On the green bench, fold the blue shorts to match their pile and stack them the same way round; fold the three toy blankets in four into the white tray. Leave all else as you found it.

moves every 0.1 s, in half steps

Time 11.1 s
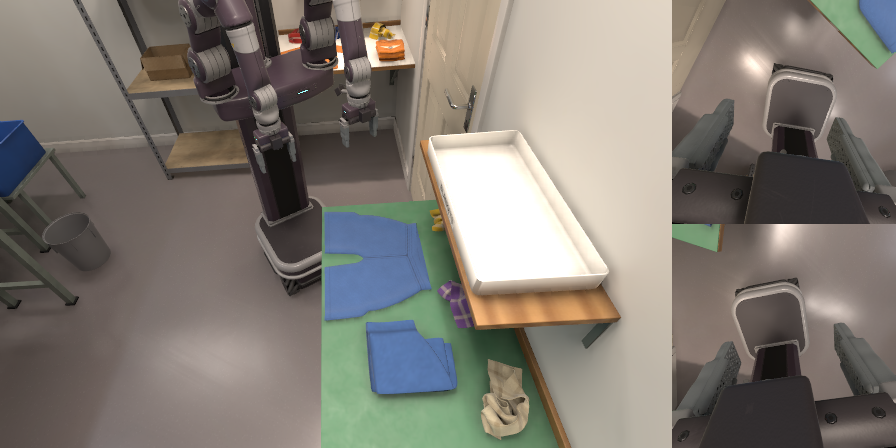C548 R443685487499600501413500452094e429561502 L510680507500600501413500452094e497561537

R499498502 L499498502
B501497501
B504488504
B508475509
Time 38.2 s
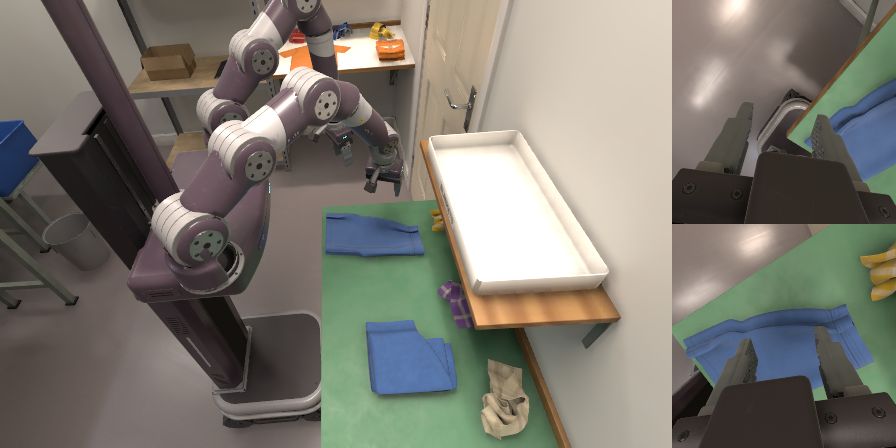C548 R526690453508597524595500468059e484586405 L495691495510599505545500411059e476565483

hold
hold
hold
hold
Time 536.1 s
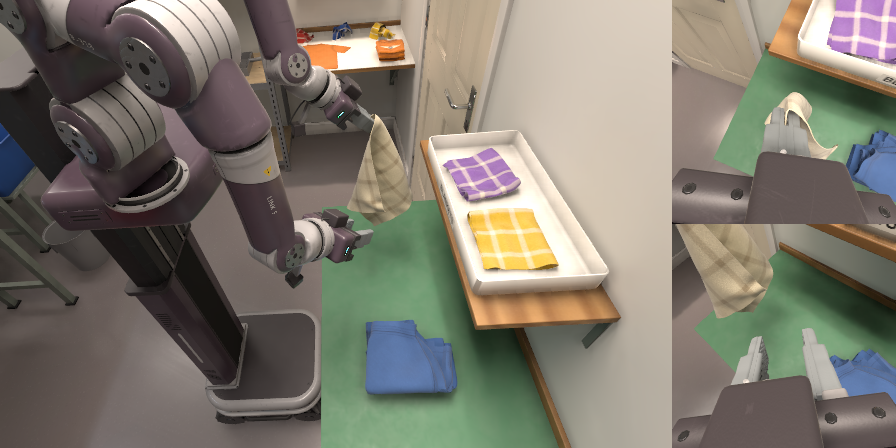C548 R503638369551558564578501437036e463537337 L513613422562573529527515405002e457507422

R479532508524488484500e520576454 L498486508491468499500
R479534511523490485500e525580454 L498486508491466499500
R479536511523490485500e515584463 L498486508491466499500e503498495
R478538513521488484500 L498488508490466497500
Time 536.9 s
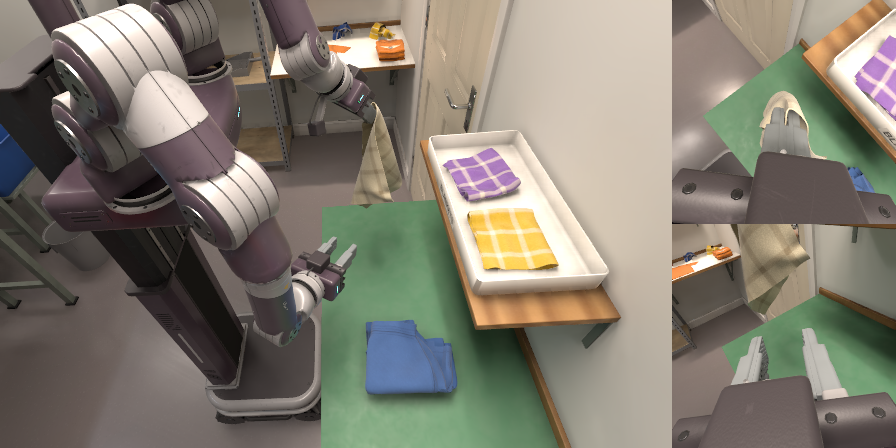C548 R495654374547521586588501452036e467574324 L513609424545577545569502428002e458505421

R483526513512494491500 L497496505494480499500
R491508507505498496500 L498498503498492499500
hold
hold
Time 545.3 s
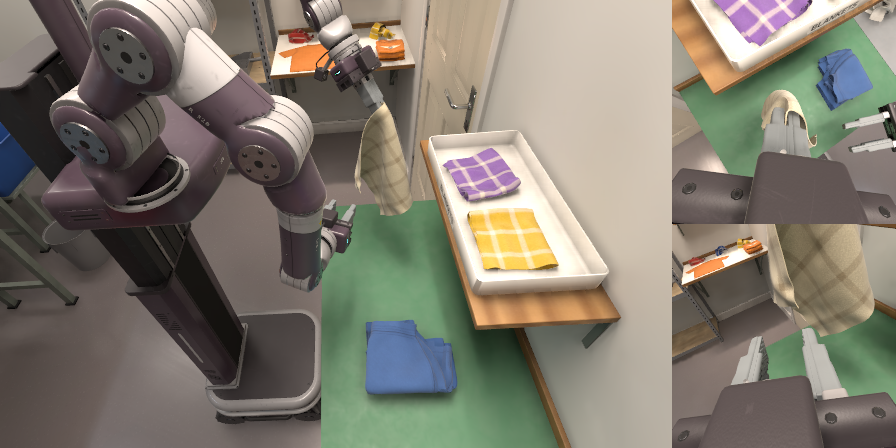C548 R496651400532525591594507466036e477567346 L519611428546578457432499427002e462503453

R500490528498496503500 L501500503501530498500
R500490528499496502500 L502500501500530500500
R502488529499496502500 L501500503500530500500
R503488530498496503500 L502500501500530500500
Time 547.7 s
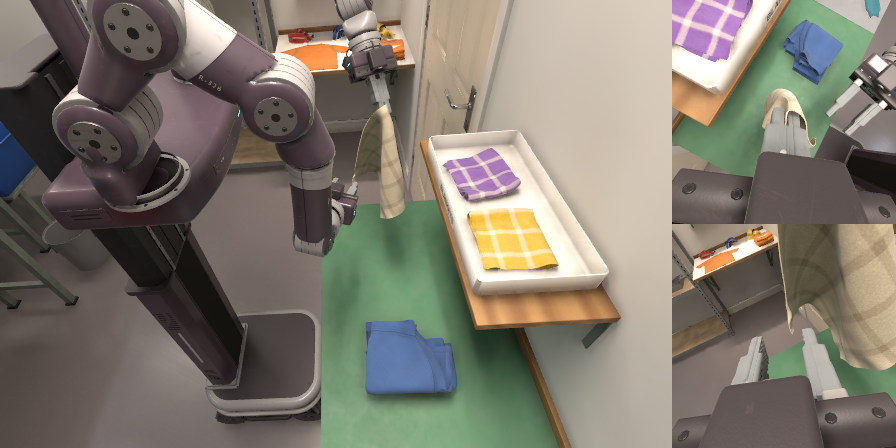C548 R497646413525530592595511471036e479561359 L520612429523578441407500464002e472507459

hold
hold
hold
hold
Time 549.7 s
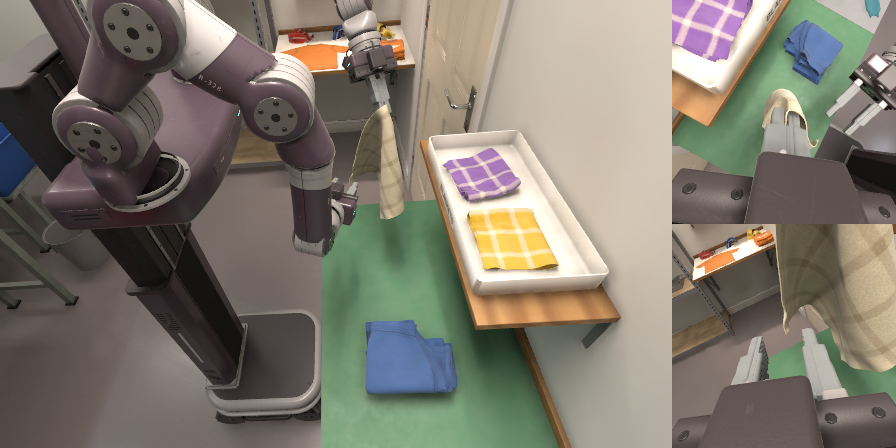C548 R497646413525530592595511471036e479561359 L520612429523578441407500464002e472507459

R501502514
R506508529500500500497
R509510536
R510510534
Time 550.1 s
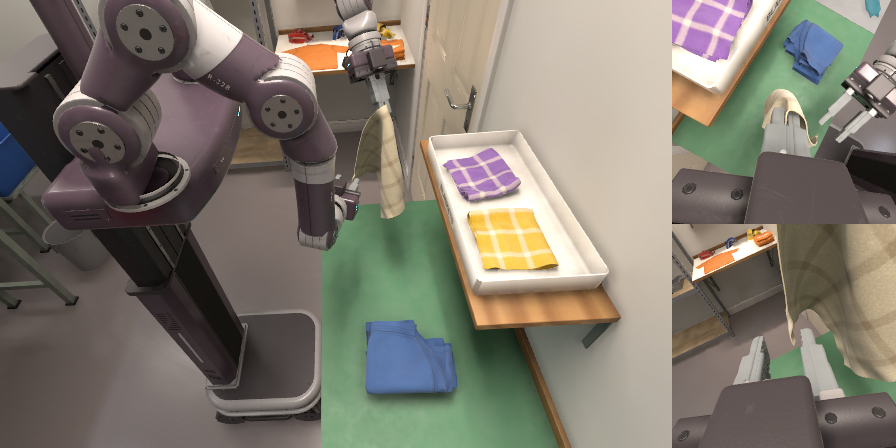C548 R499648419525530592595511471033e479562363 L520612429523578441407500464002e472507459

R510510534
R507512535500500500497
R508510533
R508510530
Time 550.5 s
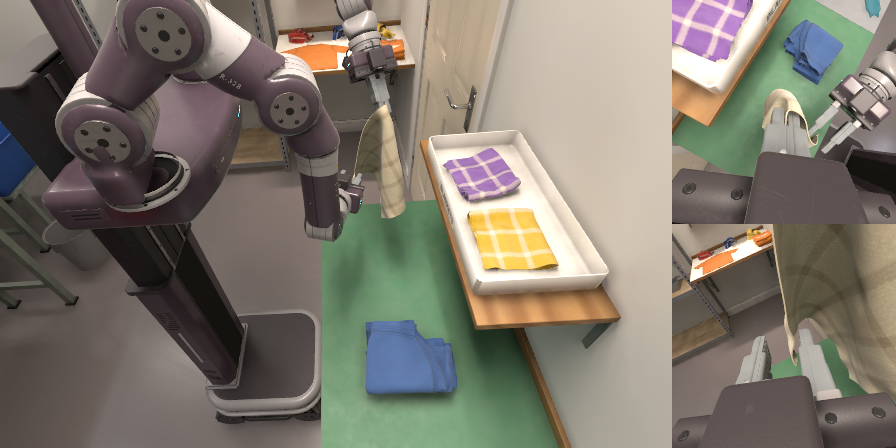C548 R501651426525530592595511471030e480565370 L520612429523578441407500464002e472507459

R505504519
R500500507
hold
hold
hold
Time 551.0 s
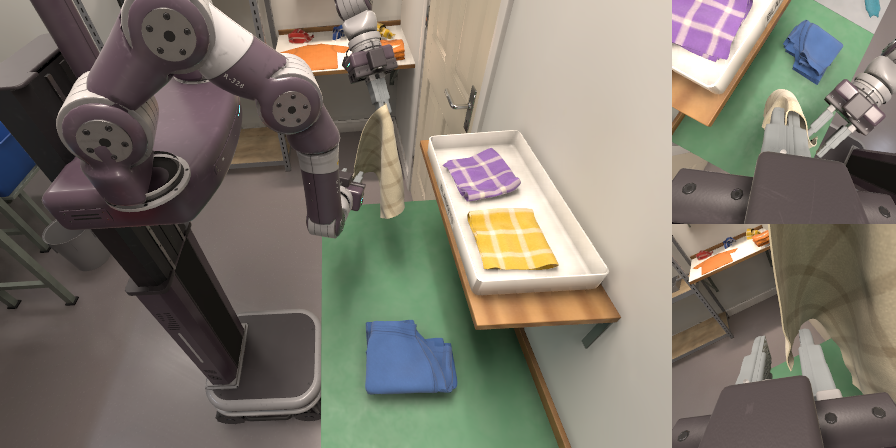C548 R502652428525530592595511471030e479566372 L520612429523578441407500464002e472507459

hold
hold
R500498500500500500492
R500500500500500500484
R501500498
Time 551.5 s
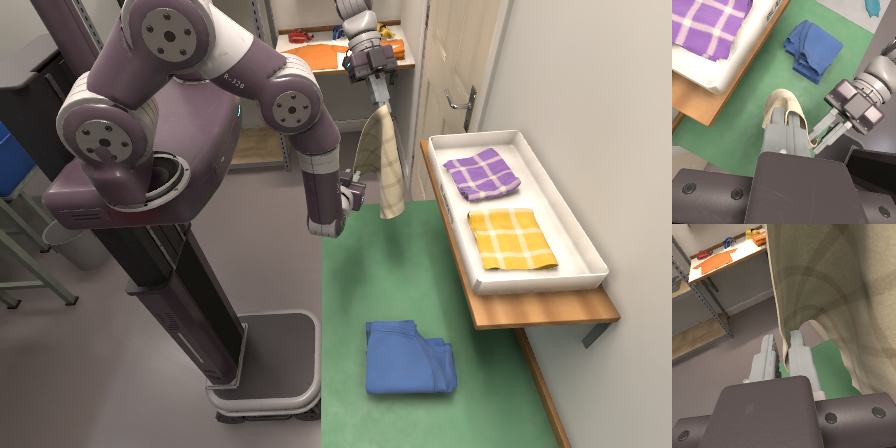C548 R502652428525530592595511471014e480566372 L520612429523578441407500464002e472507459

hold
hold
R498498499500500500494
hold
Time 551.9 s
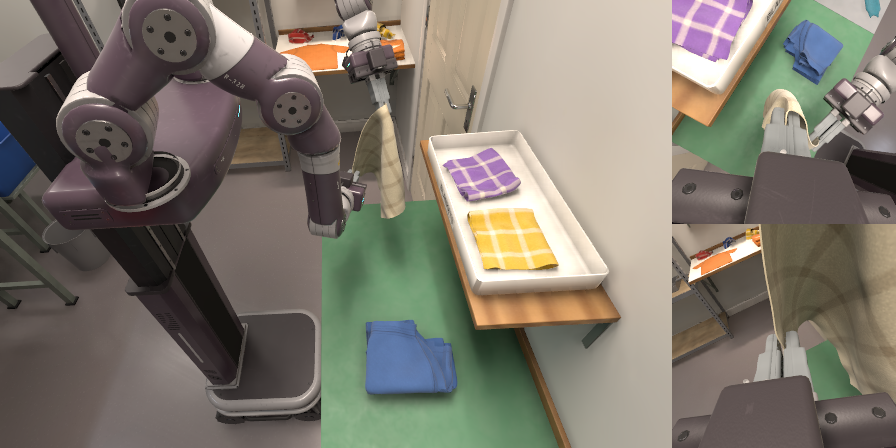C548 R503652428525530592595511471007e480566372 L520612429523578441407500464002e472507459

R500498500498500499495
hold
hold
hold
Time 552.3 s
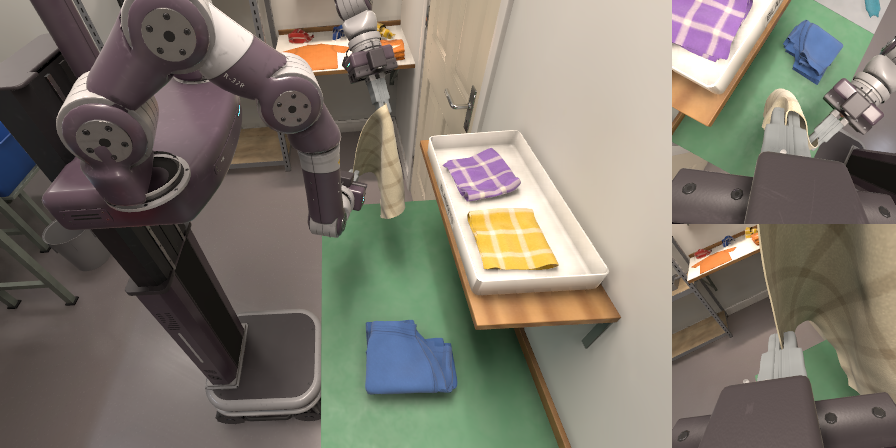C548 R503652428525530592595510471002e480566372 L520612429523578441407500464002e472507459

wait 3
R497498498 L497498501
R495496488491500495500 L491500511507502497500
R494492478480502490500 L486504524511502493500
R495488474476502490500e481450493 L481506528515502490500
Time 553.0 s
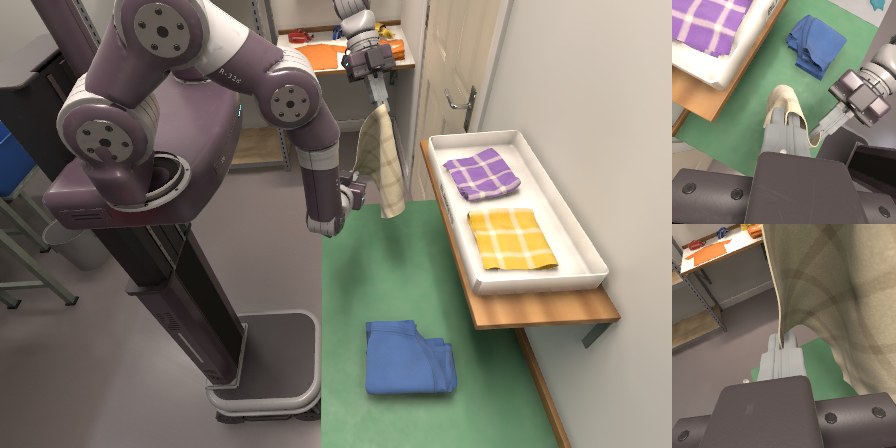C548 R503651427526534591595507470002e479562371 L520612430523579443406502465002e471506459

R494488475473502491500 L480506530516502489500
R496488475473502491500 L481506528518502490500
R496488475474504489500 L483508529518502490500
R495488476476504490500 L484506528516502489500
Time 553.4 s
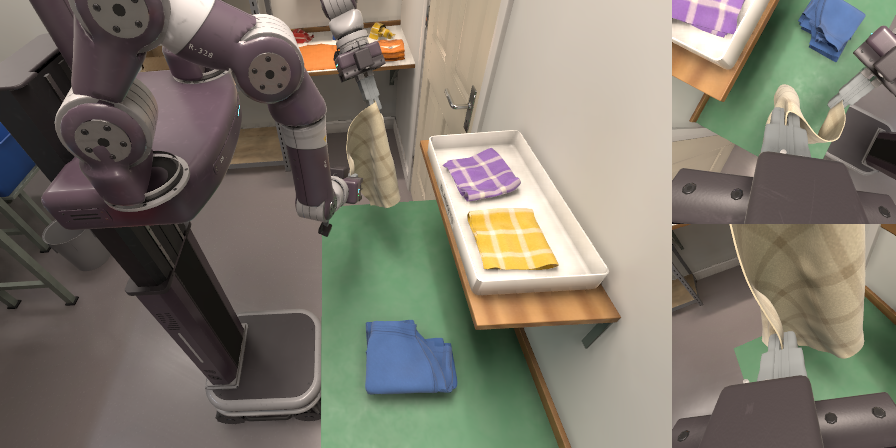C548 R502649420531550581595493468002e475552370 L516614437530583453407515467002e467504460

R496486479476502490500 L484506528515502490500
R496486479474502489500 L483506525515500490500
R495486481474502489500 L483508525516500489500
R494486483473502491500 L483508525516502489500
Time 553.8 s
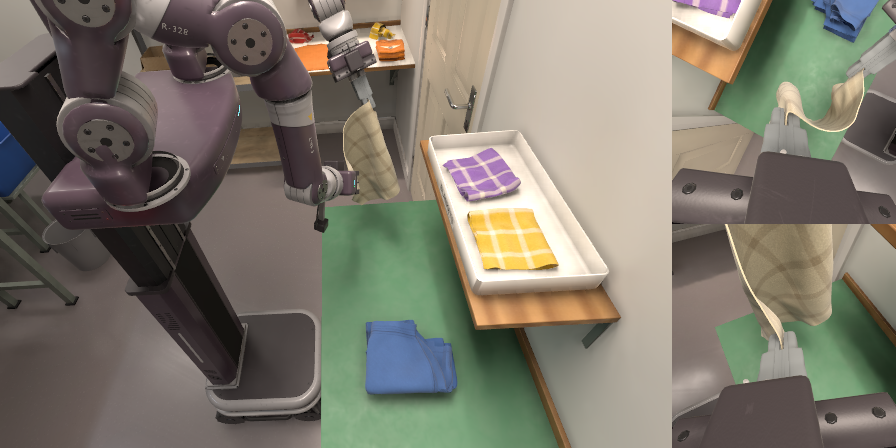C548 R501646416536561570593480469002e470542372 L513616443536585462408525470002e462504460

R496484484473504491500 L483506525516502489500
R498482487474504489500 L482508522515502490500
R497482489474502489500 L482508522515502490500
R495482488474502489500e479464520 L482508522516502489500
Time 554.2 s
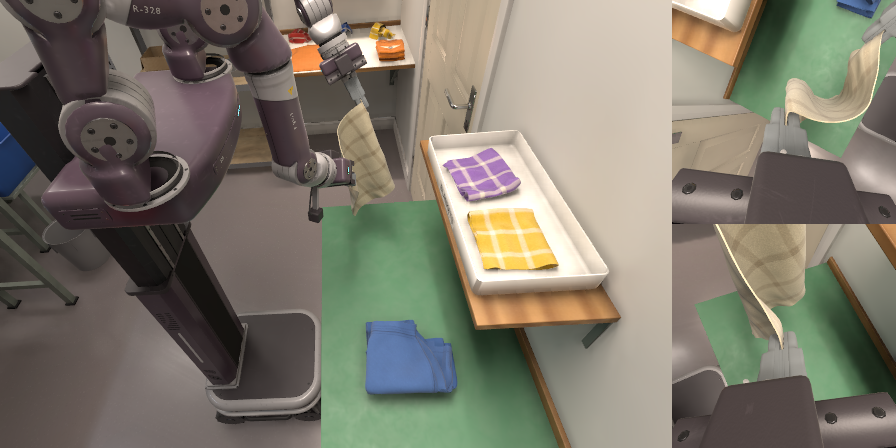C548 R501643413542571557591468473002e463534374 L510618448542586470410535475002e457505460

R494482490476502490500 L483506520516502489500
R496482491474504489500e488482512 L482508519516500489500e466512494
R498480492474504489500e463472515 L483508520515500490500e488504497
R496480491474504489500 L483510520515502490500
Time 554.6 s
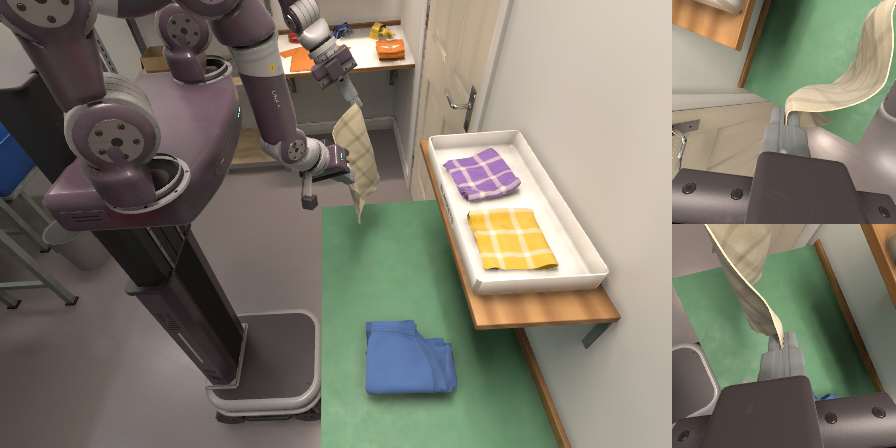C548 R500639411548577542587457478002e458528378 L506620452548585479413545480002e451507459

R495478492474502489500 L483510518515502490500
R493478491473502491500e484472523 L482510515516502489500e467518492
R495476492475504492500e488472528 L482510515516502489500e484514495
R496476491474504489500e490474529 L484512516516502489500
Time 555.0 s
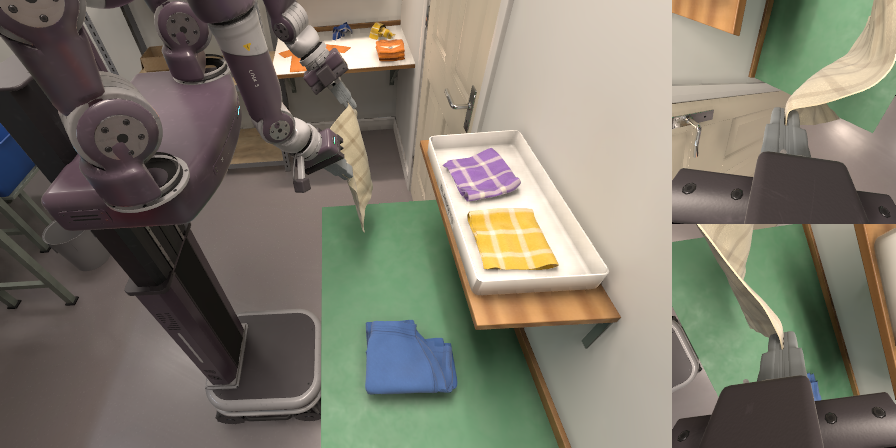C548 R499635410554580527584448485002e453522382 L503622456554583487416553487002e446510458

R496478491474504489500e493488517 L484512519515502490500e503508502
R496478491474502489500e487492511 L485512517515502490500e508510502
R498474492474502489500e484494507 L484512516516502489500e506512501
R495474492474504489500e484494507 L483514513516502489500e503518499
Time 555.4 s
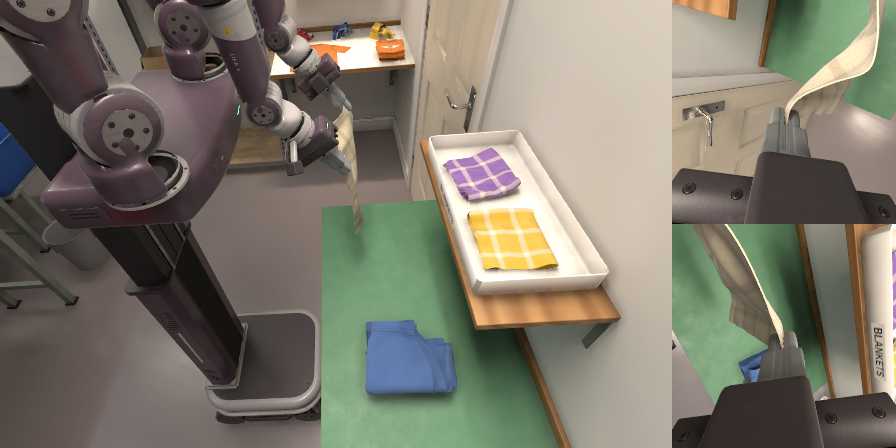C548 R499630408560579512580440495002e449519386 L500626460560580495420560494002e447512458

R493474491476504490500 L483510513516500489500e503516499
R494484494482502494500
R499494497 L496500502504500498500
L500500500
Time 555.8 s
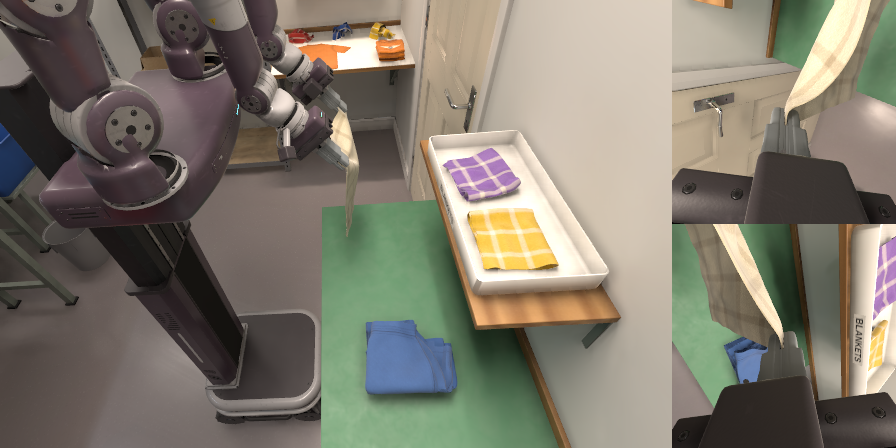C548 R498627407564577501577436501002e447517389 L498627462564577501423564499002e448515458

hold
hold
hold
R498498496 L498498496
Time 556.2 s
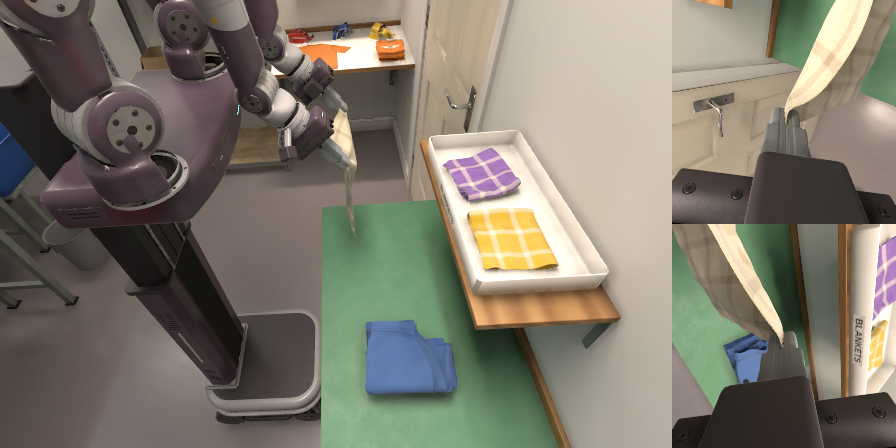C548 R498627407564577501577436501002e447517389 L498627462564577501423564499002e448515458

hold
hold
hold
hold
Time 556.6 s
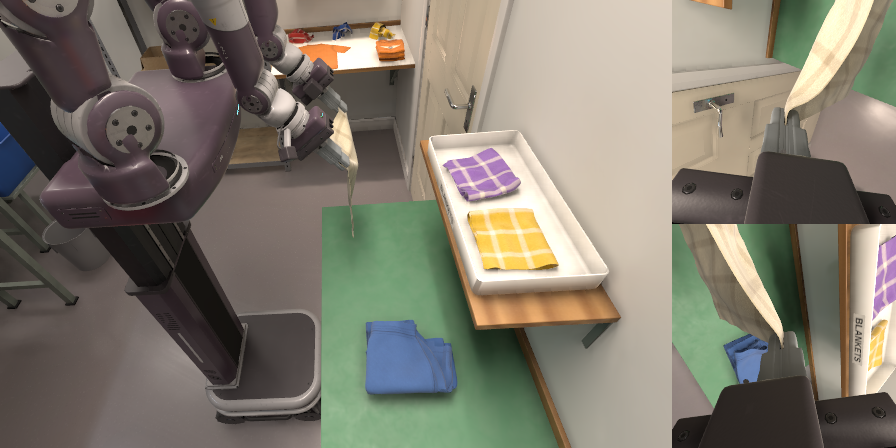C548 R498627407564577501577436501002e447517389 L498627462564577501423564499002e447514458

hold
hold
hold
hold
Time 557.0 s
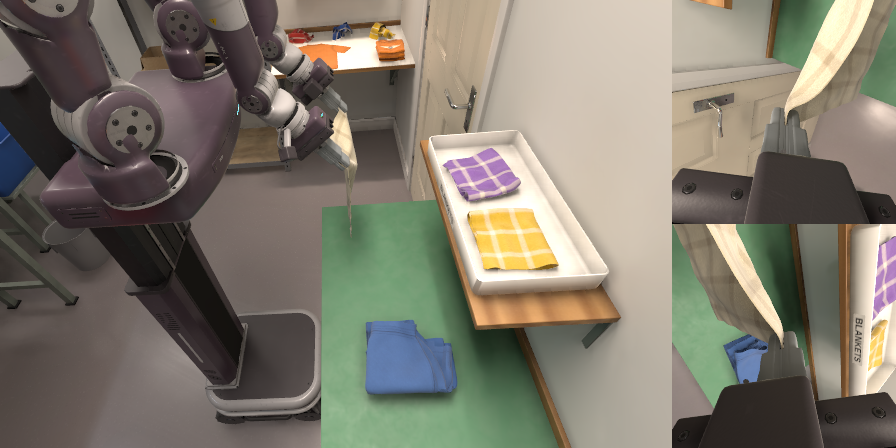C548 R498627407564577501577436501002e447517389 L498627462564577501423564499002e447514458

hold
hold
hold
hold
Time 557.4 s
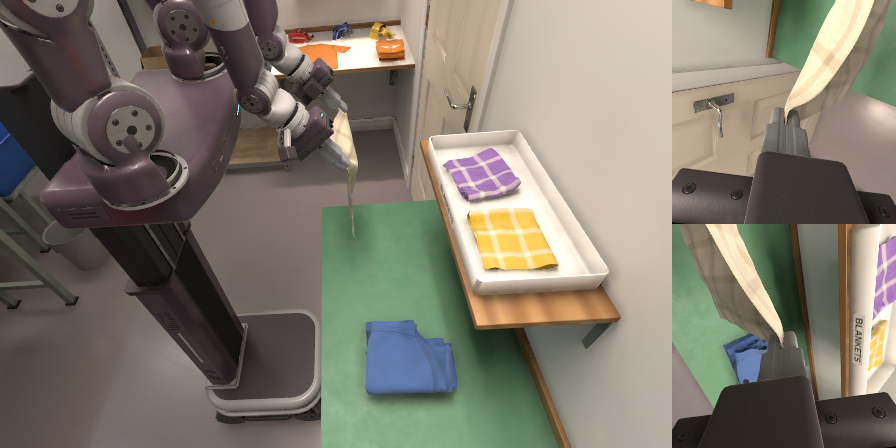C548 R498627407564577501577436501002e447517389 L498627462564577501423564499002e447514458

hold
hold
hold
hold
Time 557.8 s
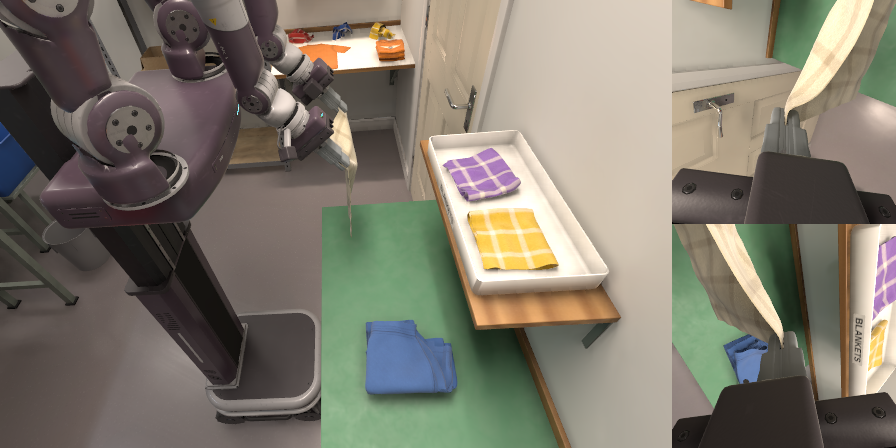C548 R498627407564577501577436501002e447517389 L498627462564577501423564499002e447514458

hold
hold
hold
hold
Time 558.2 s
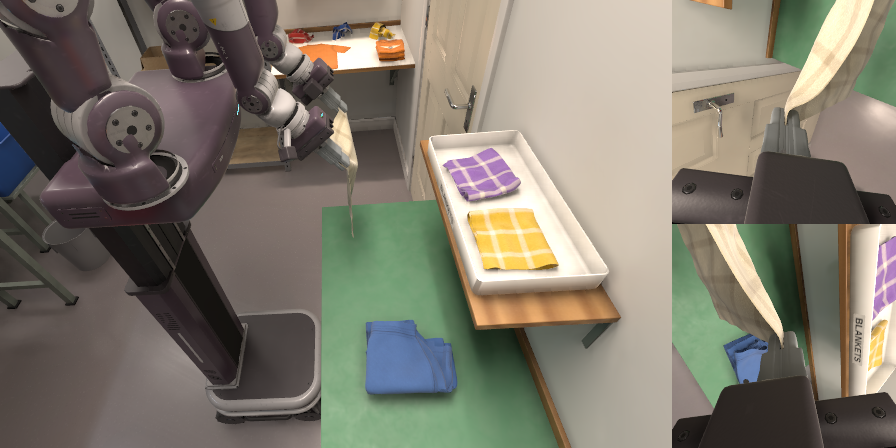C548 R498627407564577501577436501002e447517389 L498627462564577501423564499002e447514458

hold
hold
hold
hold
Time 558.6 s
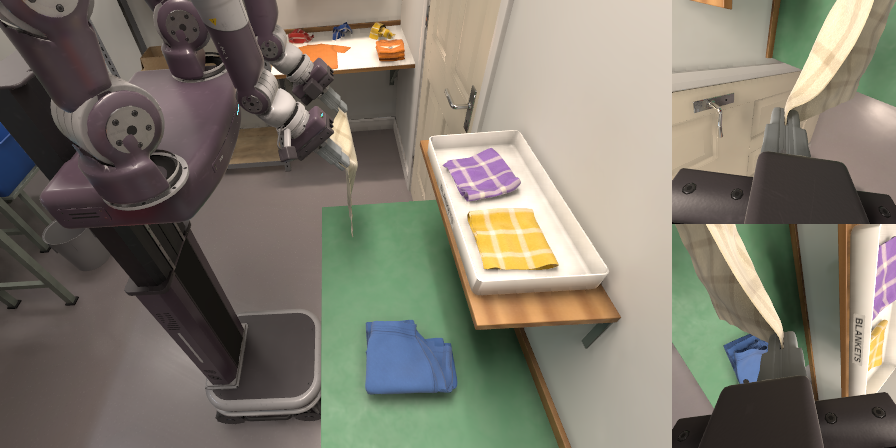C548 R498627407564577501577436501002e447517389 L498627462564577501423564499002e447514458

hold
hold
hold
hold
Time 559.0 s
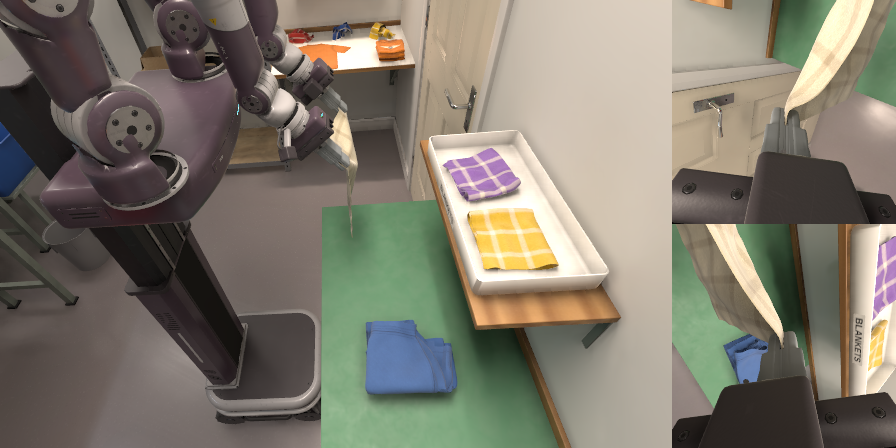C548 R498627407564577501577436501002e447517389 L498627462564577501423564499002e447514458

R498500499 L499500497
R498508499e500510500 L499508497e503510499
R499520497e500522500 L498520499e502522501
R499532497e500534500 L498532499e500534500
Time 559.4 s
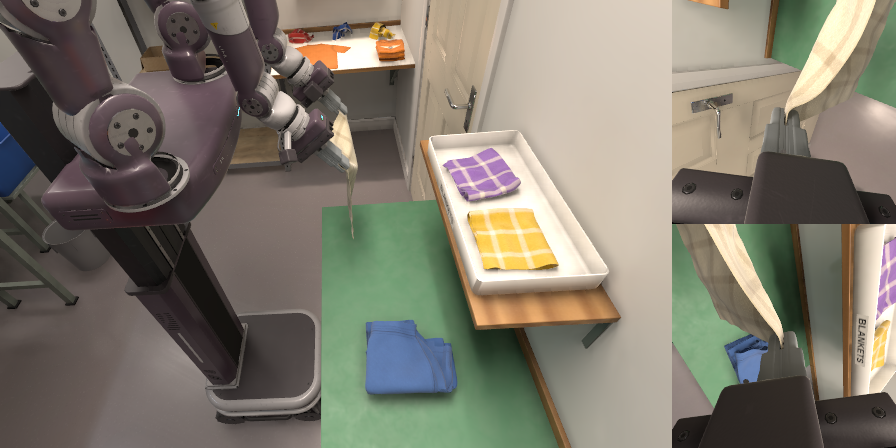C548 R498629407564577501577436501002e447519389 L498629462564577501423564499002e448517458

R498544499e501544503 L500542500e504544500
R498554499e502554504 L501554498e509554501
R498554499e502554504 L500554500e504554500
R501544498e500546500 L498546499e498548499
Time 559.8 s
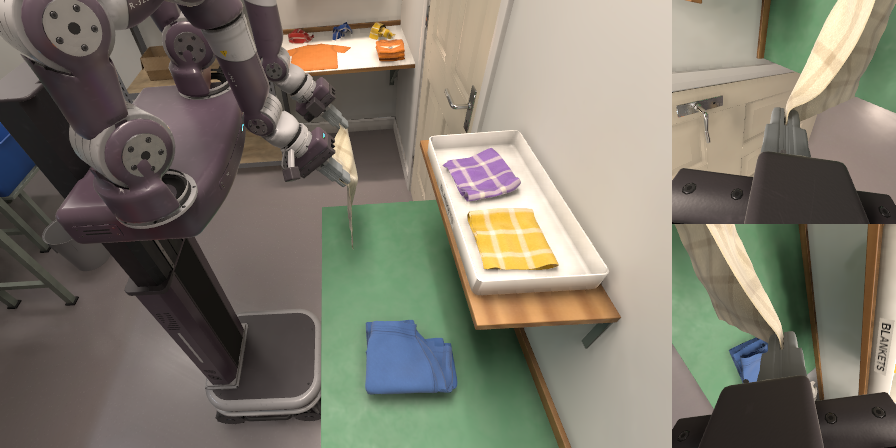C548 R498640407564577501577436501002e448529390 L498640462564577501423564499002e449527459

R498540499e498542499 L498540499e497542498
R497540498e498544499 L498540496e498542499
R498542499e498544499 L498540496e500542500
R499544497e500546500 L498542499e502544501
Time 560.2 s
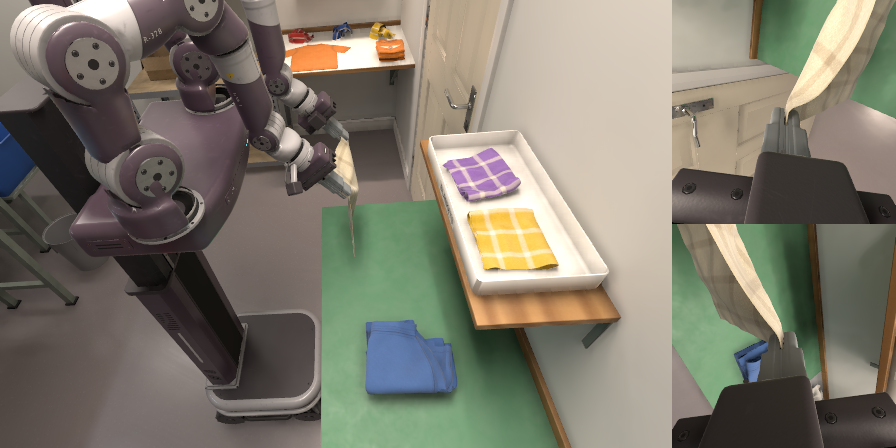C548 R498649407564577501577436501002e447538390 L498649461564577501423564499002e449536458

R499542497e500544500 L500542500e500544500
R498542499e500542500 L500542500e500544500
R500540500e500542500 L498540499e498542499
R498540499e500542500 L498540499e498542499
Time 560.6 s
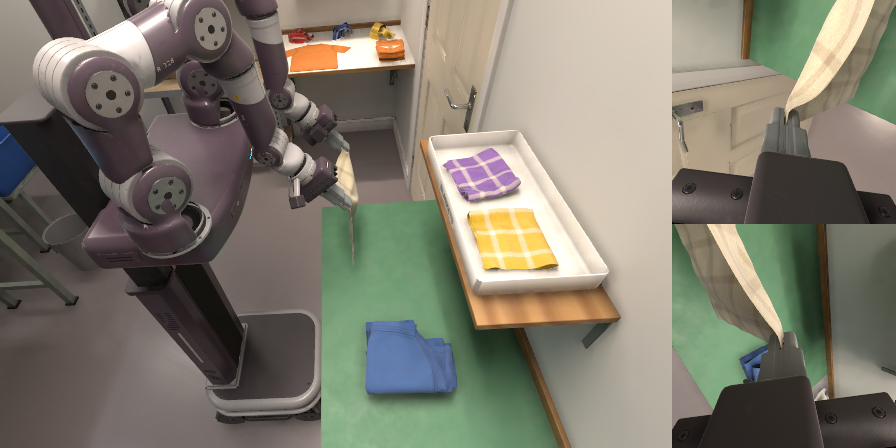C548 R498658407564577501577436501002e448547390 L498658462564577501423564499002e449545459

R498538499e498542499 L498538499e498542499
R498532499e497536498 L499532497e495536497
R499520497e496524495 L499520497e490524497
R499508497 Le494510499
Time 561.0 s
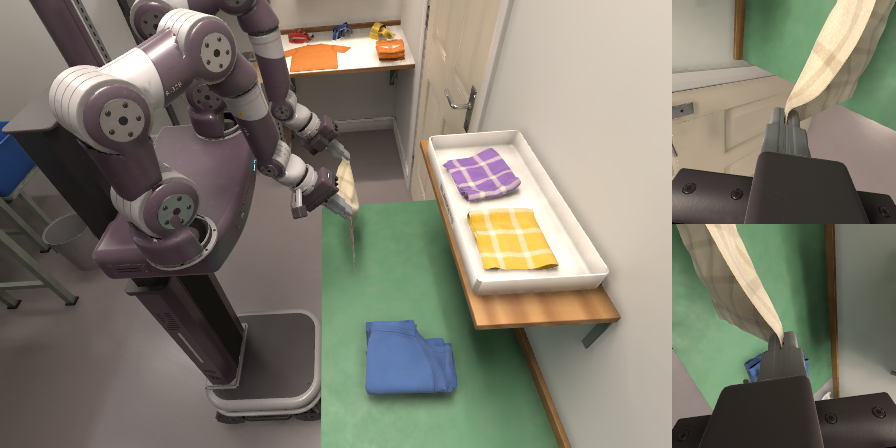C548 R498664407564577501577436501002e447554389 L498665462564577501423564499002e448552458

L498500499
hold
hold
hold
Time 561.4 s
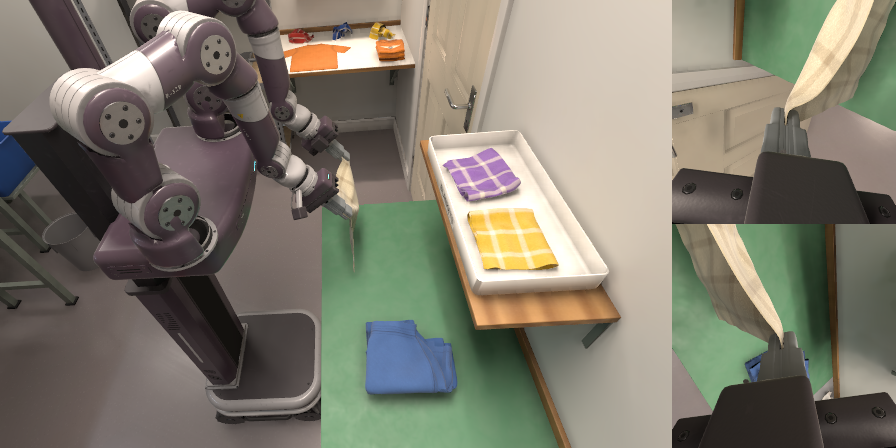C548 R498665407564577501577436501002e447555389 L498665462564577501423564499002e448552458

R499504497 L497504501
R499508497e500504500 L497508501e518508506
R499510497501500498500e501512503 L499510502501500498500e522508506
R501510498 L500510504e520510505
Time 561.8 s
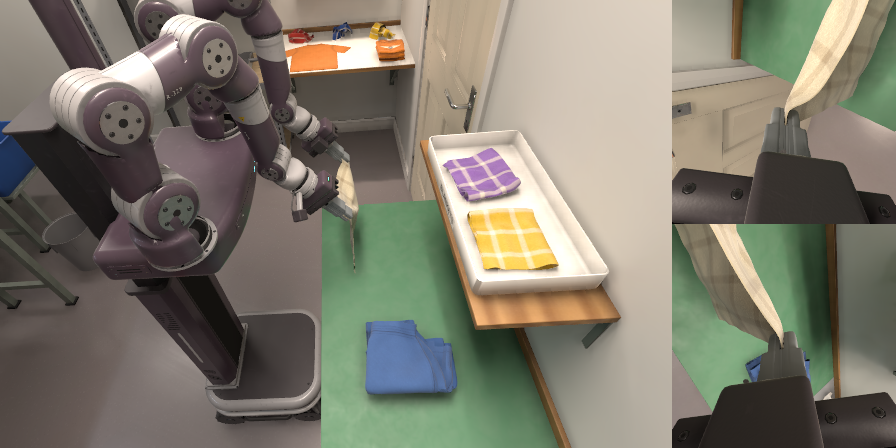C548 R498666407564577501577436501002e447556389 L498666462564577501423564499002e450553459

R500510496 L500510504e518510506
R499508495 L498510503e518508506
Le512506503
R498502499
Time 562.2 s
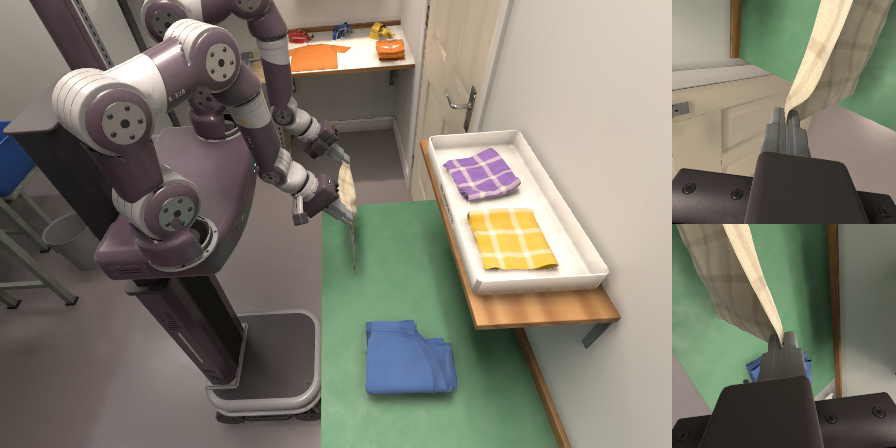C548 R498668406564577501577436501002e448558389 L498668463564577501423564499002e453555460

hold
hold
hold
hold
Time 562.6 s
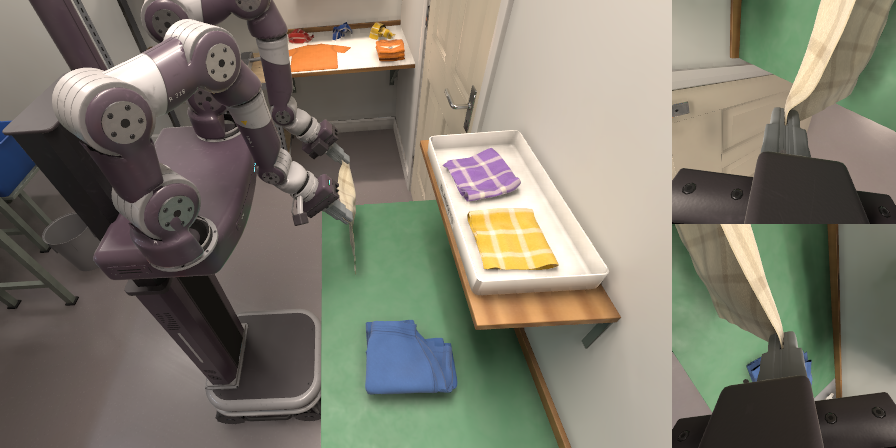C548 R498668406564577501577436501002e448558389 L498668463564577501424564499002e453555460

R500498500
hold
hold
hold
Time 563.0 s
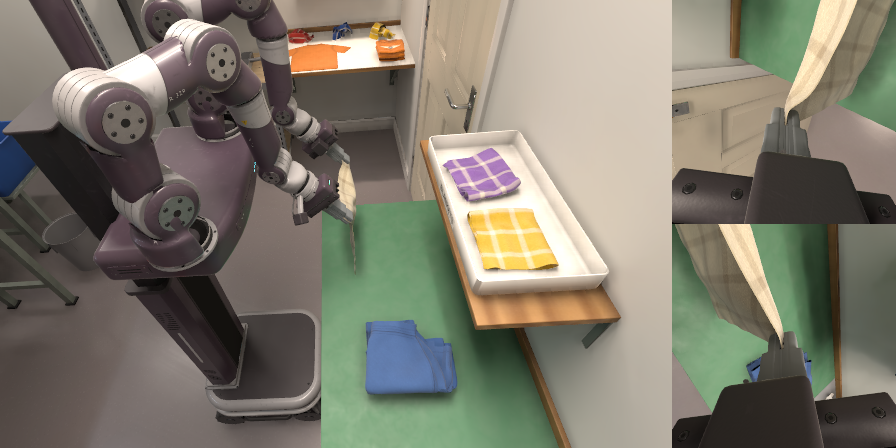C548 R499668406564577501577436501002e448558389 L498668463564577501424564499002e453555460

hold
hold
R507512497 L507510500e520510502
R516522493 L516522500e540522507
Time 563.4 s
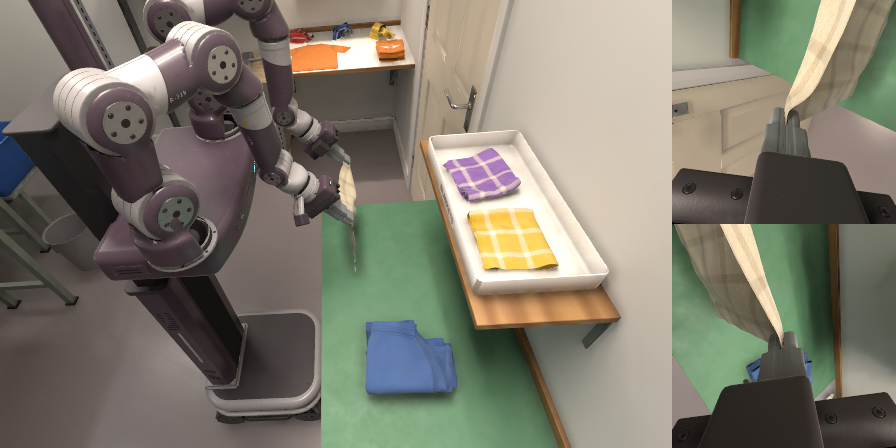C548 R499669406564576502576436501002e448559390 L498669463564577501423564499002e455556461

R525528494 L523528500
R527524497498500499500 L526524499
R526520499 L526522499
R526518499 L526520499
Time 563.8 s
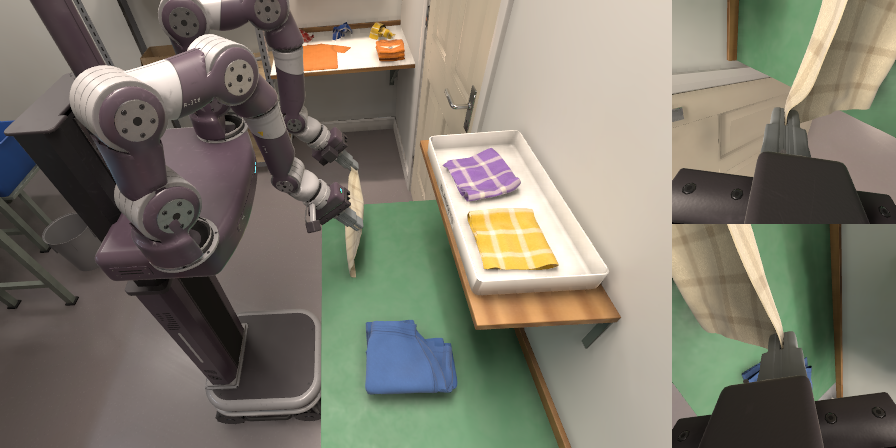C548 R505675406564576501576436501002e453564391 L505676463564577501423564499002e462561461

R529518498 L528518500
R529518498 L529516498
R529518498 L529516498
R526518499 L529518498
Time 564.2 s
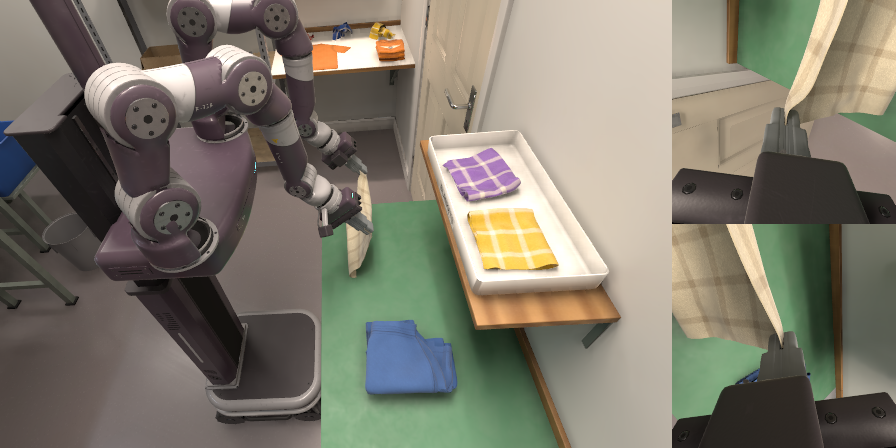C548 R512679406564576501576436501002e458569391 L511680463564577501423564499002e466566461

R526520499 L526520499
R526522499 L526520499
R524522498 L526522499
R524522498 L524522498
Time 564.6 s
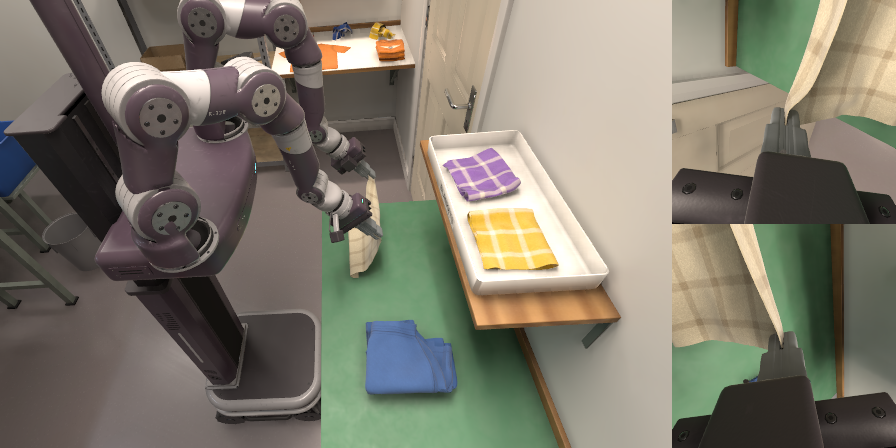C548 R518684406564576501576436501002e462574391 L517685463564577501423564499002e470571461

R523522500 L522522499
R523522500 L523522500
R523522500 L523522500
R524522498 L523522500
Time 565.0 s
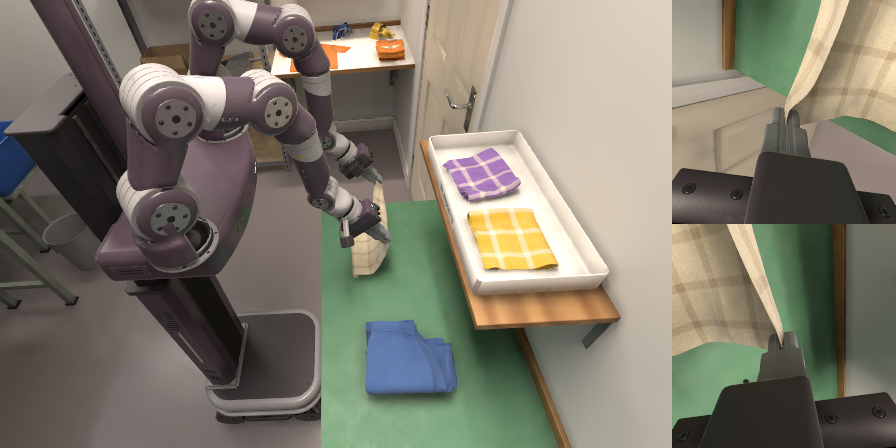C548 R523690406564576501576436501002e466579392 L522690463564577501423564499002e474576461

R524522498 L524522498
R524522498 L524522498
R524522498 L524522498
R523522500 L524522498
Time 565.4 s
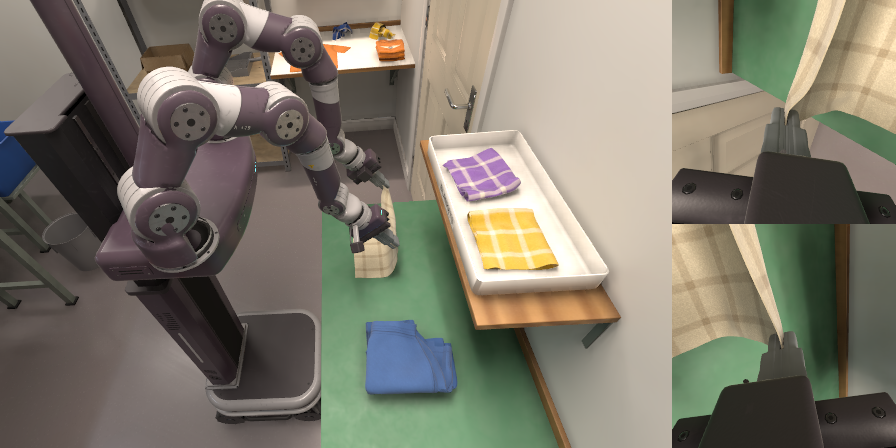C548 R529695406564577501577436501002e470585392 L528695463564577501423564499002e477582461

R523522500 L524522498
R522524499 L523522500
R524522498 L523524500
R522522499 L522520499
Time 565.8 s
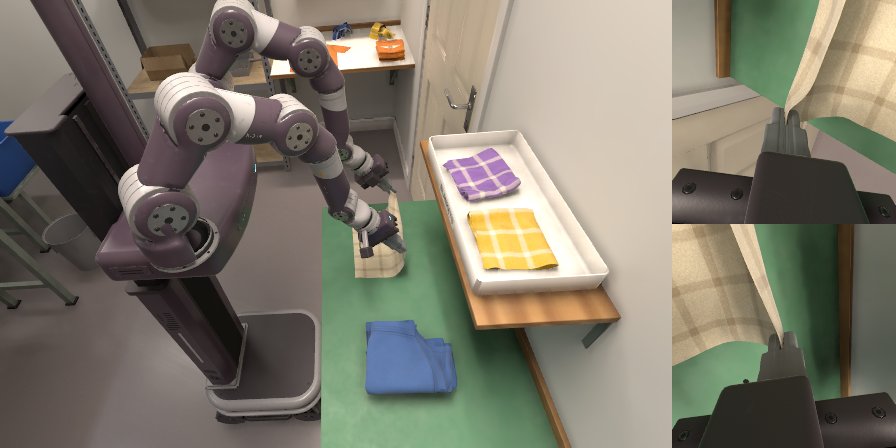C548 R534700406564576501576436501002e474591391 L533701464564577501423564499002e480588461

R514512499 L513512498
hold
R498496499
hold
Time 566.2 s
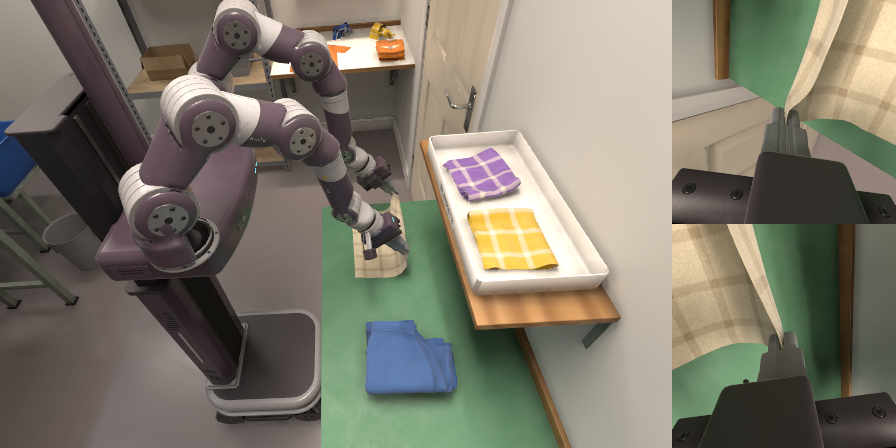C548 R535701406564576501576436501002e475593391 L534702464564577501423564499002e481590461

hold
hold
R485500498501500498500 L484500500501500498500
R472500497500500496500 L469500501502500497500
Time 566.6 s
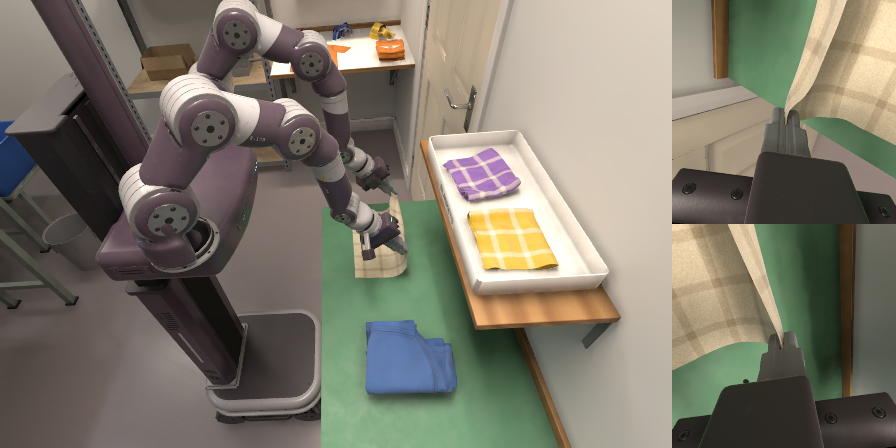C548 R534702406565576501576435501002e475593391 L533702464565576501424565499002e481590461

R464502497500500496500 L463500499500500496500
R466502498500500496500 L463502499500500496500
R467504497500500496500 L463506499500500496500
R467508497500500496500 L468508499501500494500
